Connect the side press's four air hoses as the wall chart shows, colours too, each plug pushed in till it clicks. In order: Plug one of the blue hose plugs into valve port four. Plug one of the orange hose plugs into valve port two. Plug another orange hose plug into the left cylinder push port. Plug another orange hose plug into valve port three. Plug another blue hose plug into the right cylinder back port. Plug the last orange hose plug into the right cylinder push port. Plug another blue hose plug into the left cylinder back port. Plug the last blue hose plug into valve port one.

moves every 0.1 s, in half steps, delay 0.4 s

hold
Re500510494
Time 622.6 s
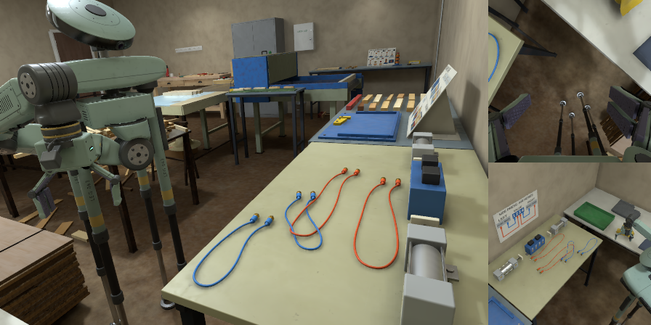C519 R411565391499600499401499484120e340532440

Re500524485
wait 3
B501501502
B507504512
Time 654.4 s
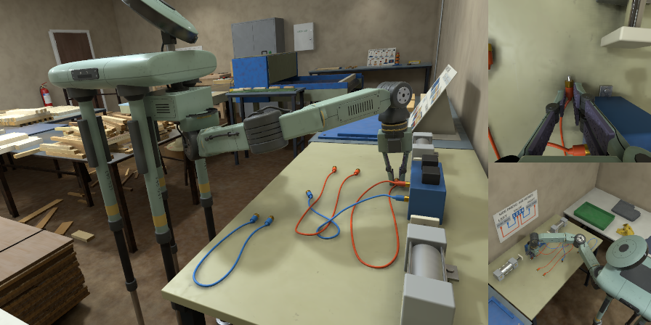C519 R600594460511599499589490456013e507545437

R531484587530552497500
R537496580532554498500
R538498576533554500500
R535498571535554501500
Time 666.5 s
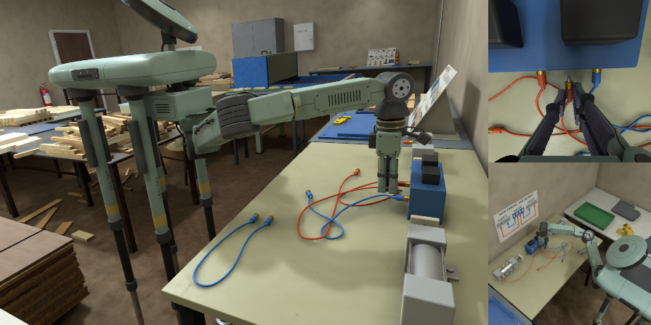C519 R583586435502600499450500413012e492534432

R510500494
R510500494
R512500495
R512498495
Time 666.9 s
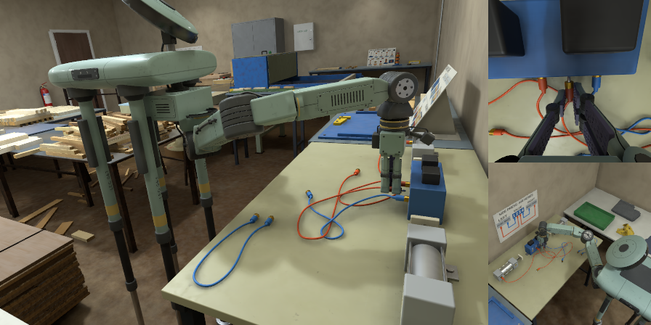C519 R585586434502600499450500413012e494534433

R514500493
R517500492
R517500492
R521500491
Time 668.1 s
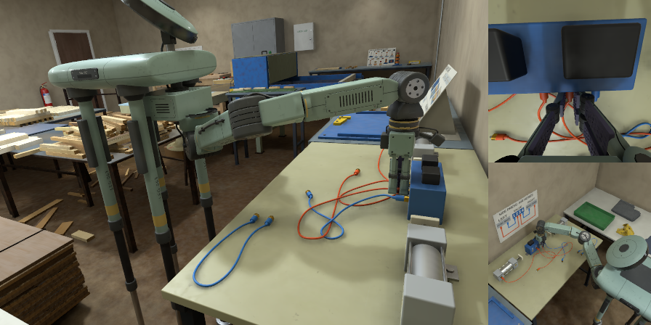C519 R588586432500600499450500413012e498536435

hold
hold
hold
hold
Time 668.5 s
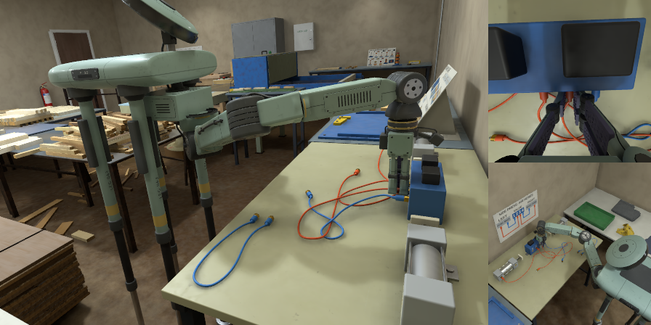C519 R588586432502600499450500413012e497535434

hold
R499498502
R490478506500496500500
R477456510500488500500
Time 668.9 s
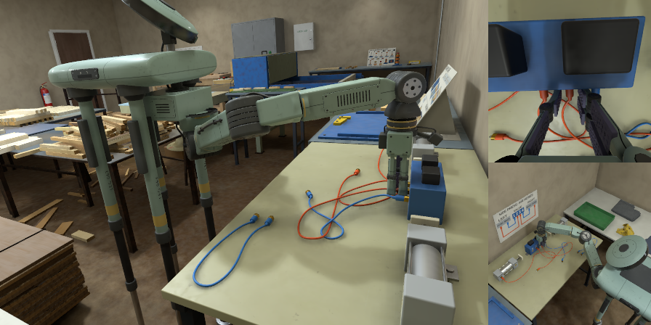C519 R588586432502600499450500413028e497535434

R459452516500468500500
R445462521500446500500
R443478522502436501500
R443488522501430502500
R445496521501430502500
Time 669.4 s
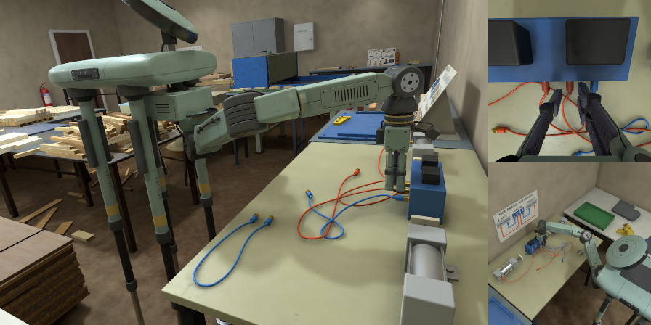C519 R585582433502600499453500412028e495533434

R445500521501430502500
R447502519501428502500
R450504518502428501500
R452504518502430501500
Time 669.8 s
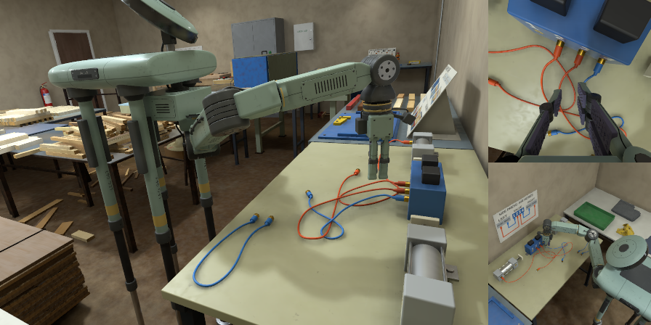C519 R574576438502600500496500400028e484530430

R450504518502432501500
R449506520502430501500
R450510518502430501500
R452514518502432501500e466522489
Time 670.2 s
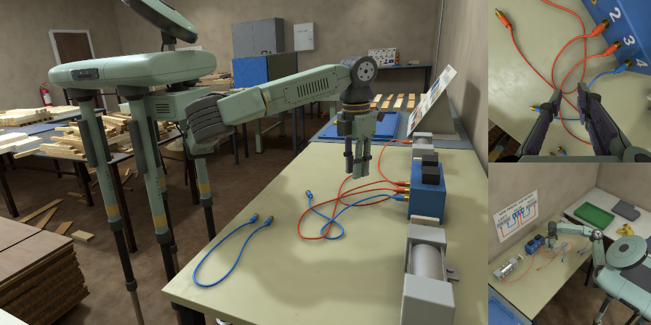C519 R562576442502600501546500411028e474533426

R449520520502432501500e458506495
R447528521502430501500e454512494
R447536519500432500500e451506498
R457536516502450501500e457504499
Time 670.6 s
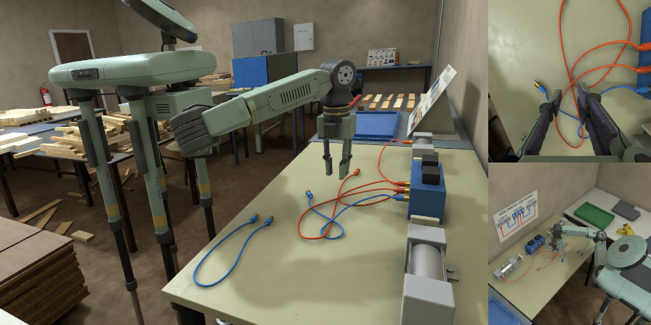C519 R551577446501600502584500446028e466539423

R466532512502468501500
R481520508502484501500
hold
hold
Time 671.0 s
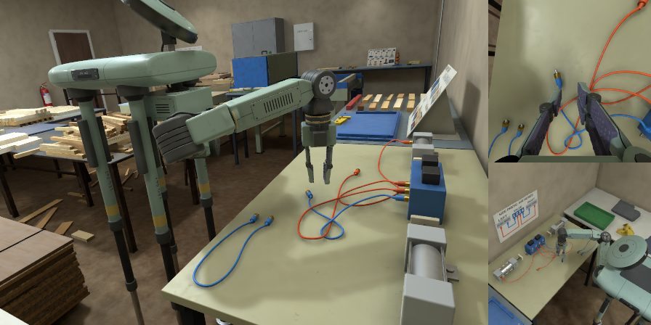C519 R541583450501600503600500494028e456541422

hold
R501518498
R502536499
R502538499
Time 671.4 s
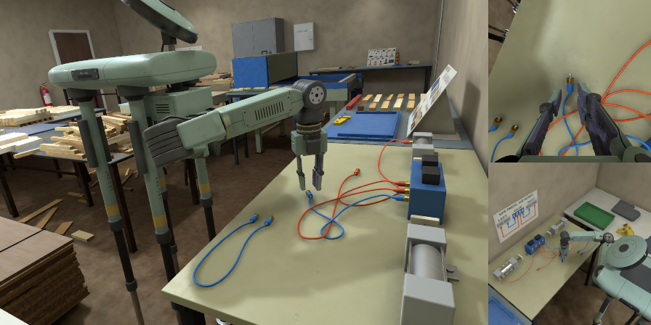C519 R536588452500600504600500509028e452543421

R502528501
R500516500
hold
hold
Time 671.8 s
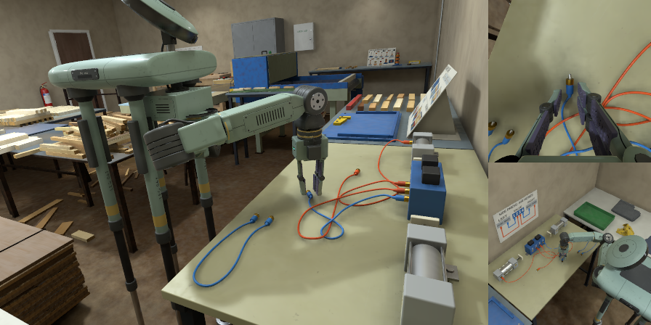C519 R536592451500600504600500509028e452545421

R500500500500500500472
hold
hold
hold
hold
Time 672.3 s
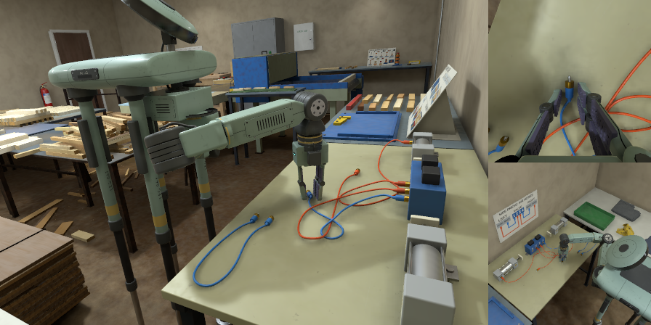C519 R536595451500600504600500509028e452547420

hold
hold
hold
hold
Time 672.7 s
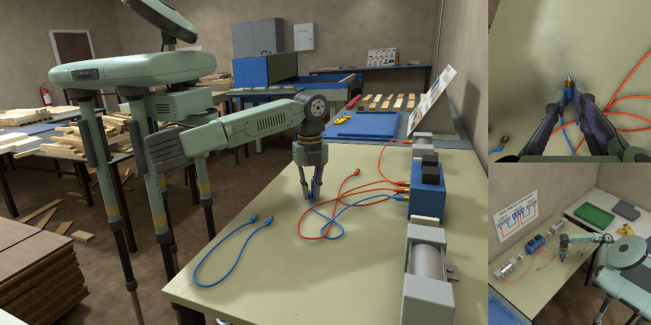C519 R536595451500600504600500509013e452547420

hold
R501474490498508501500
R502450476493520502500
R506438462488536505500
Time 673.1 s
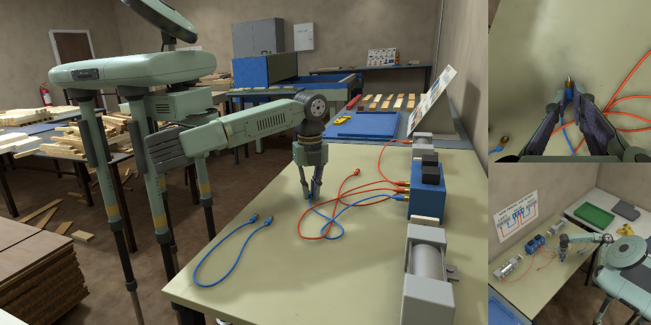C519 R536595451500600504600500509013e452547420

R507440448484550506500
R510450438480558505500
R509464434479562503500
R509480432477562500500
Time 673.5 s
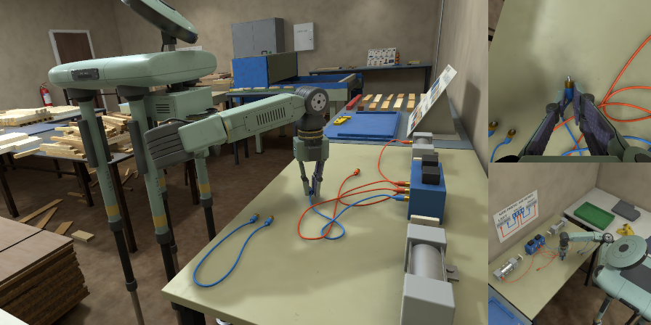C519 R537590449499600502600501502012e452543421

R509490432477560500500
R509496432476560498500e519484507
R509498434472562495500e519502499
R509500434471560492500
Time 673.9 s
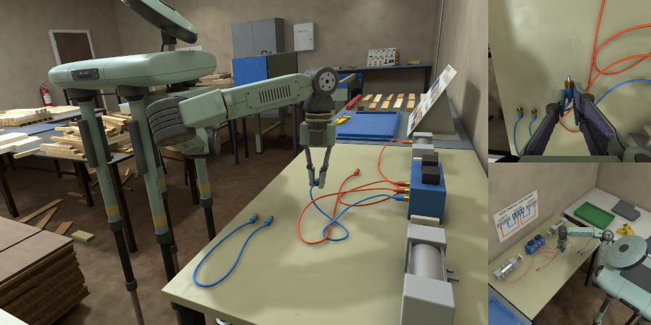C519 R538579437494599490592502461012e454531426

R508500436471558491500
R509498434472560489500
R509498434471558486500
R509500432469556484500e521508497
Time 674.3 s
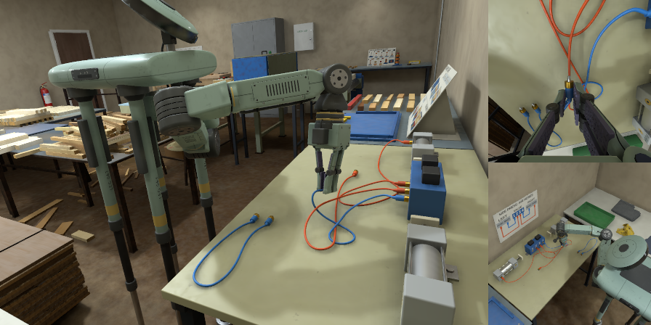C519 R540578422488597477565491425012e459527427

R512500431470554482500e523526490
R516508432470552482500e529524491
R524516430468552481500
R536526433466550479500
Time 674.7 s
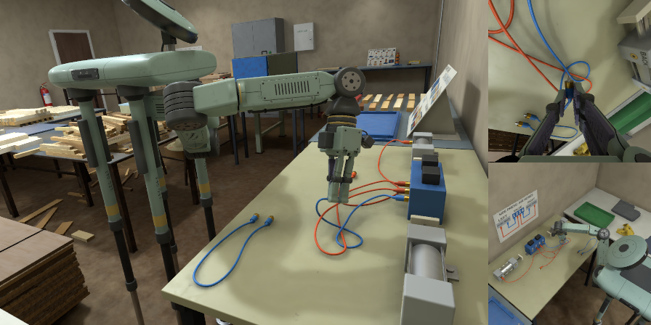C519 R542577408482592464526470408012e463524429

R545536439469546477500
R543538455479528484500
R536534472489512493500
R520520489
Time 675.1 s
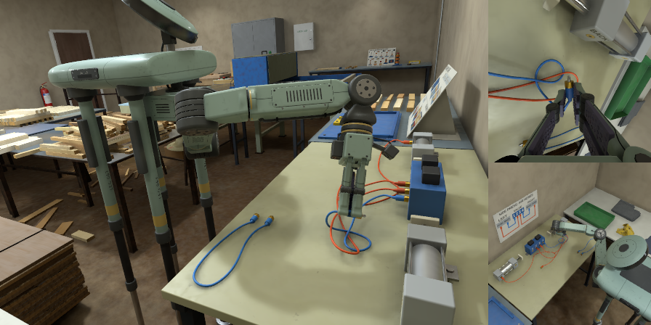C519 R546579393477585453484449415012e470529428

R507508498
R500502500
R500500500501500498500
hold
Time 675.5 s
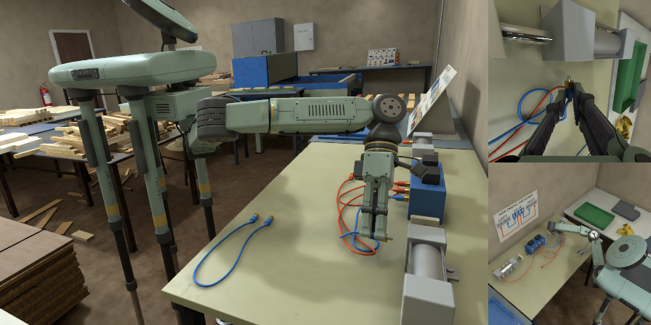C519 R554586383474580446460440431012e481534428

R500500500500500500500
hold
R504502499
R509502496498502499500
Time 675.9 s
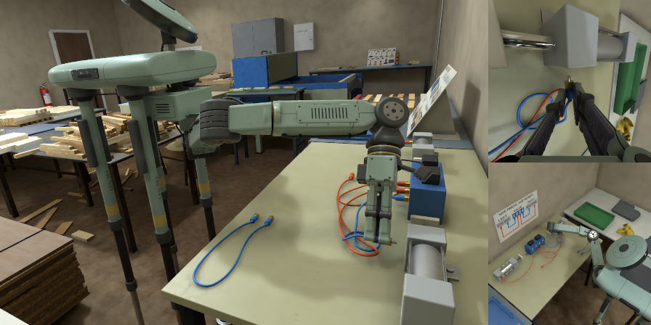C519 R555587382474580445460440431012e481535428

R512500495
R510500494
R510500494
R510500494
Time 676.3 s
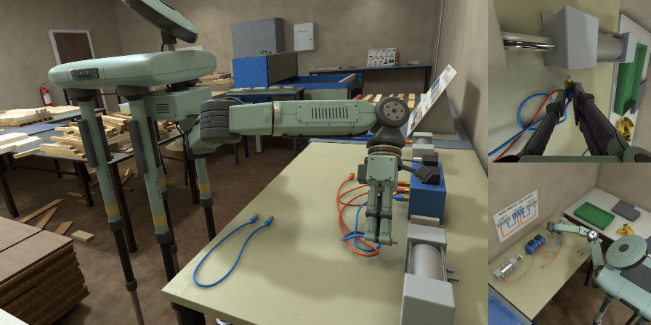C519 R556587382474580445459440431012e481535428

R512500495
R512500495
R512500495
R514500493
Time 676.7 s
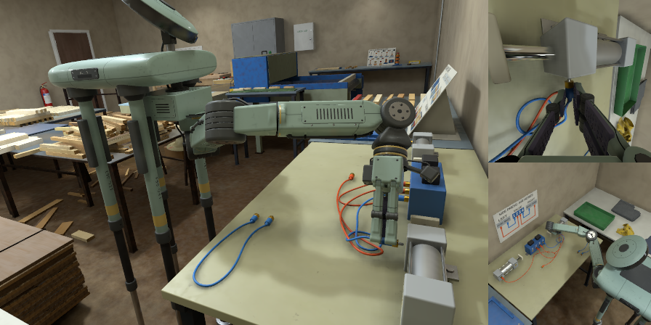C519 R558587381474579445459439432012e484536428

R517500492
R519500492
R521500491
R517500492
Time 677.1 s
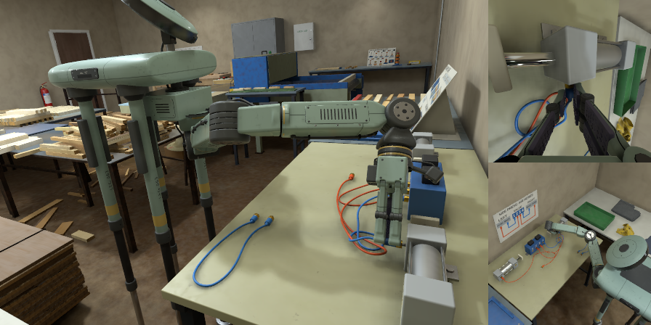C519 R559587380473579446459439432012e487536429

R512500495
R509500496
R504500499
R499500502
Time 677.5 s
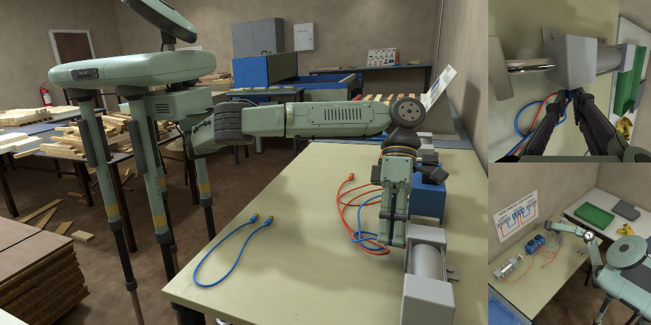C519 R560587380472580446459439432012e489537429

R499500502
R499500502501498498500
hold
hold
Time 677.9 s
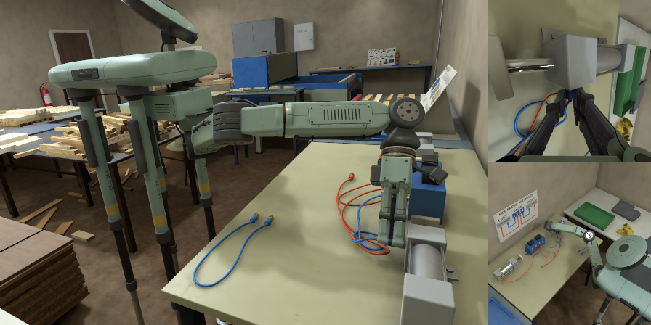C519 R560587380473579445459439432012e488537429

R499500502500500500515
hold
hold
R500498500
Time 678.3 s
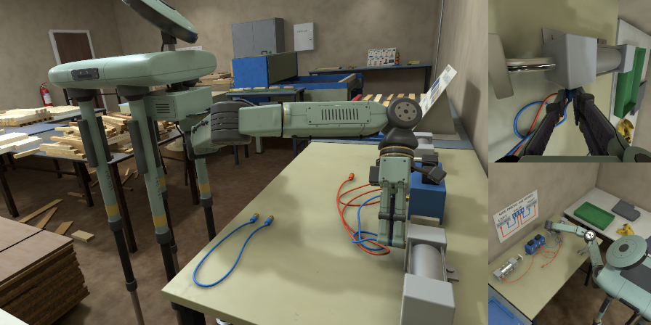C519 R560587380474579445459440432012e487537429

hold
hold
R500494506
R502476525502498501500
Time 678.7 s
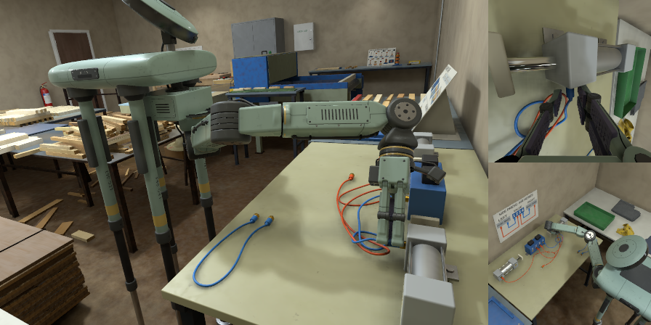C519 R560587380474579445459439432028e487537429

R504458549507492504500
R507456576516480508500
R510466596524468512500
R512480606529460516500
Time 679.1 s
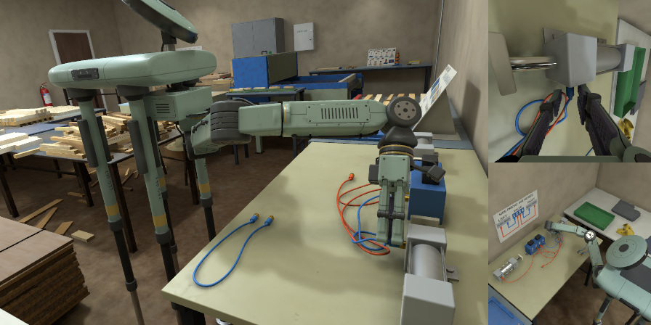C519 R560586381474580445459440432028e487536429

R514492605531456516500
R517500603531454514500
R515502603532452512500
R515502603534448511500
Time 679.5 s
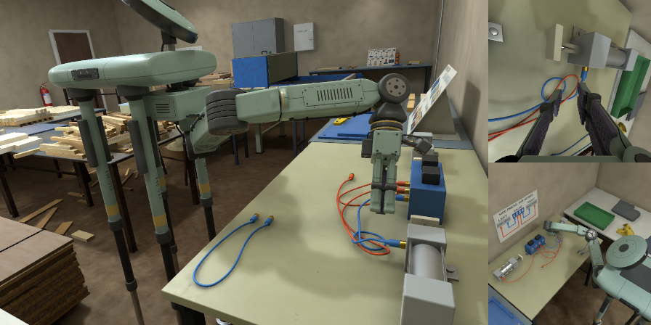C519 R562578398478585451476447419028e485530431

R514502597533448509500e508520494
R515502601531446506500
R515504601530446504500
R515502601529444501500
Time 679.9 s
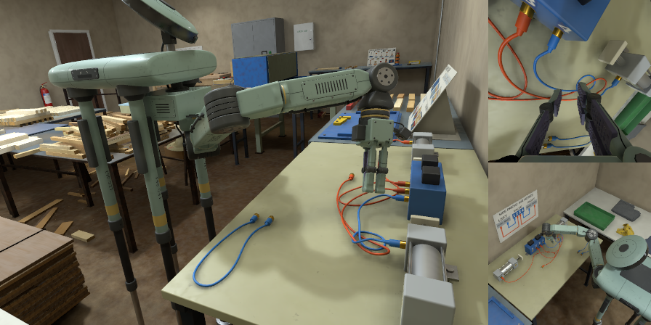C519 R565577420484592464511466407028e485529431

R515504601527444501500
R517506603525446498500
R516514605524448496500
R515530601522452495500
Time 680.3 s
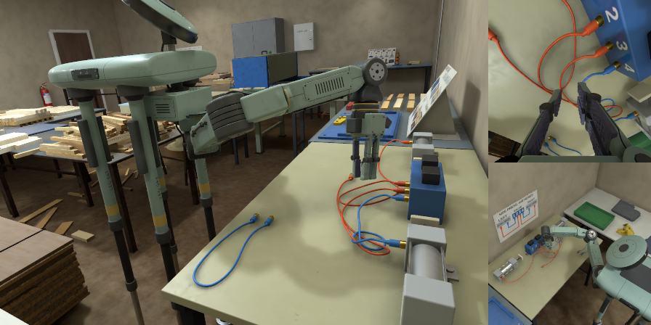C519 R568577441491598480549487414028e487533430

R513542592518458494500
R511544571514470495500
R505534543507484496500
R503520519504494499500
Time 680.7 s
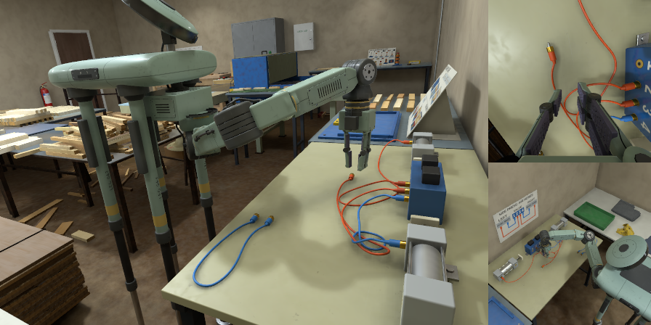C519 R571579463498600495579498438028e491538430

hold
hold
hold
R499518498
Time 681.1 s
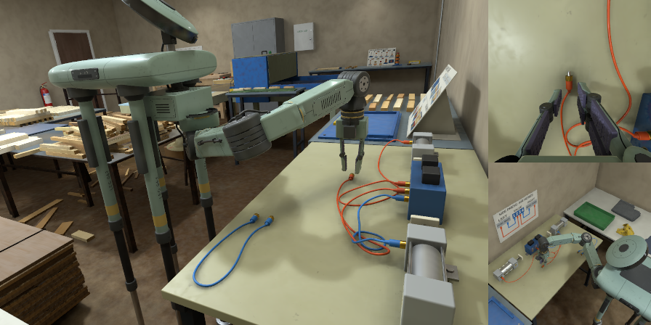C519 R573587476501600502589500454028e496545430

R499534498501500498500
R501536498
R500526500
R499514502
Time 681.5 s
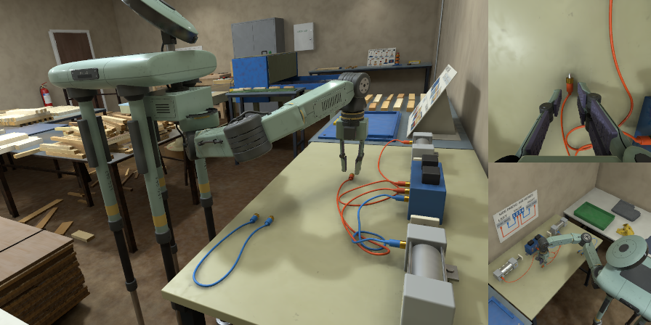C519 R573588477501600503589500454028e496546430

R500506500
hold
hold
hold
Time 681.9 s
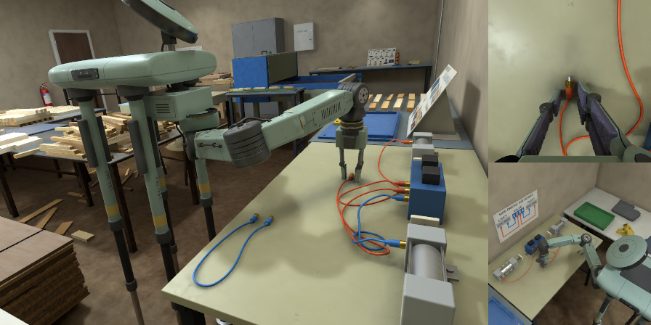C519 R573595477502600503589500455028e495549429

R501500498500500500473
hold
hold
hold
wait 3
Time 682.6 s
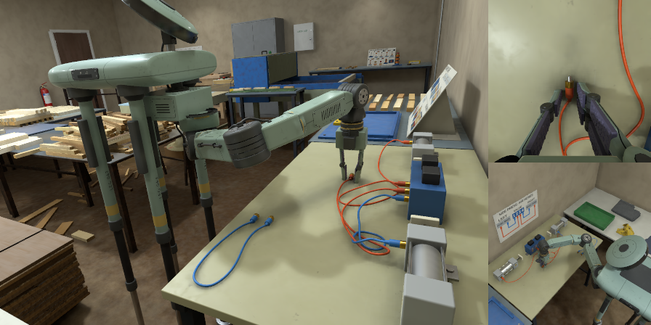C519 R573595476502600503589500454023e495550429

hold
hold
hold
R494478484498504501500
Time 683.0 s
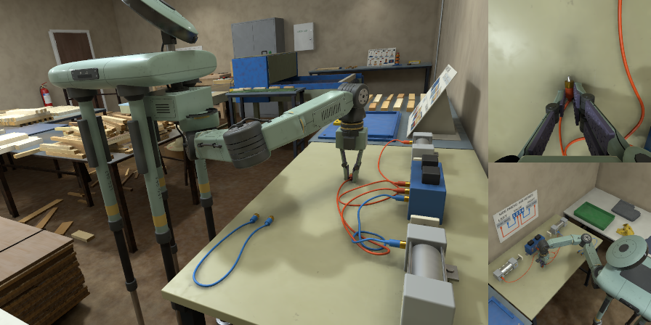C519 R573595476502600503589500454013e495550429

R485452463493512502500
R476436440488526505500
R470434424483536508500
R468448409480544507500
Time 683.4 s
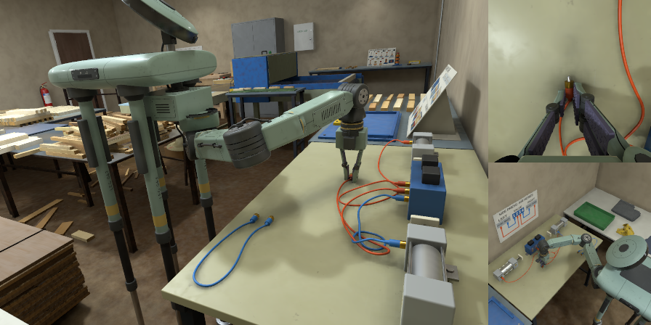C519 R573595476502600503589500454012e495550429

R464464402478548507500
R462482399474552504500
R464494402472552503500e466478497
R464498402471552501500
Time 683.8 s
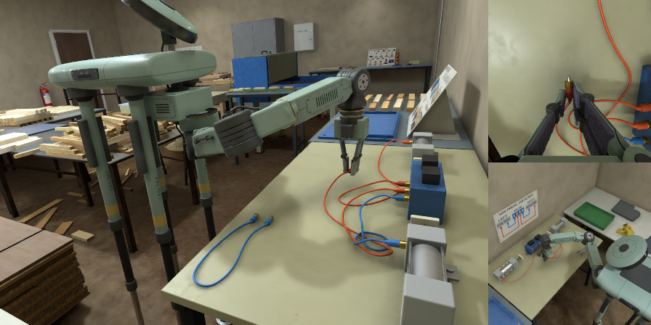C519 R568583465499600496580499440012e490541429

R464498402469552498500
R463498406468550496500
R463498404467550493500
R464498402467548491500
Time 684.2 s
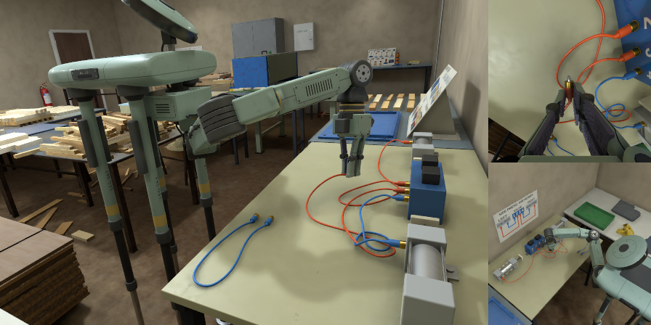C519 R561578444491598480553488416012e481533428

R464498402466546489500
R464498400464544487500
R464498400467542485500
R461498395467540485500
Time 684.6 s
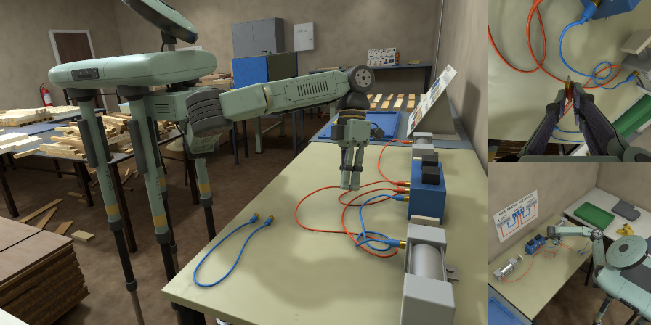C519 R553578422483591463517466408012e475529428

R459498394469534486500
R458498390474524487500
R460500390484514492500
R461502387491508496500
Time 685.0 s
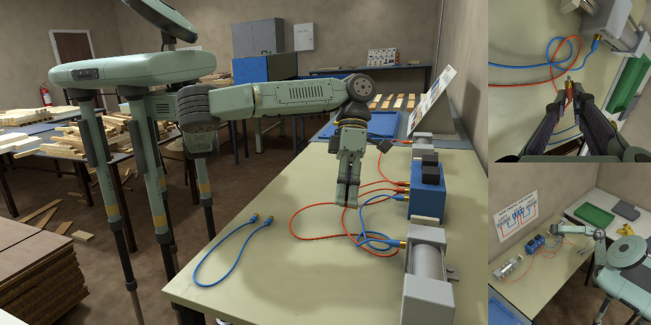C519 R545577401476582449483445419012e469527428

R468508386
R491526392
R515544403
R532546432
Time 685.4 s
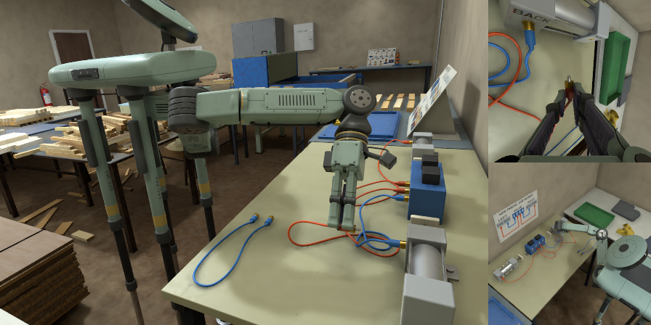C519 R536577378471575440463434435012e464527427

R533540461
R524522488
R511508499
hold
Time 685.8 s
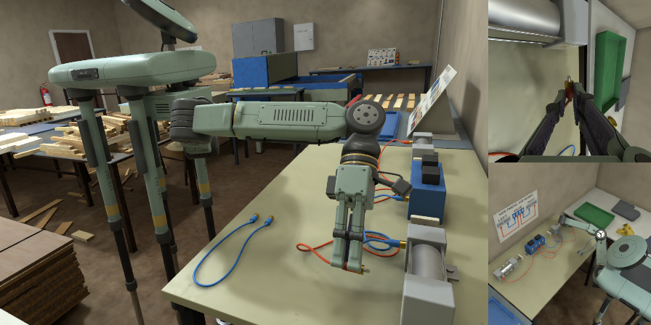C519 R533582355471574440461433436012e467534425

hold
R502502501
hold
hold
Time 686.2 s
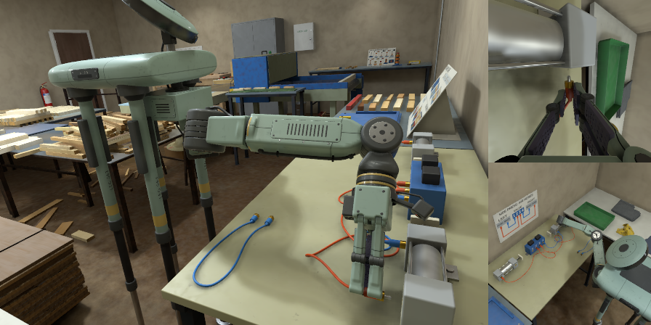C519 R538587349471574439462433437012e473539424

R502502501
hold
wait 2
R502498499
R507498496
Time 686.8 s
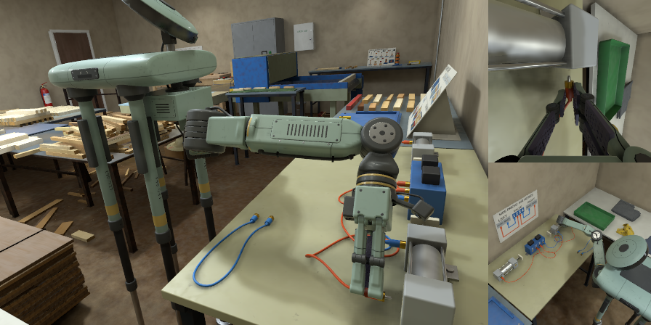C519 R538587350472574439462433436012e473539424

R510500494
R510500494
R510500494
R510500494
R510500494
R510500494
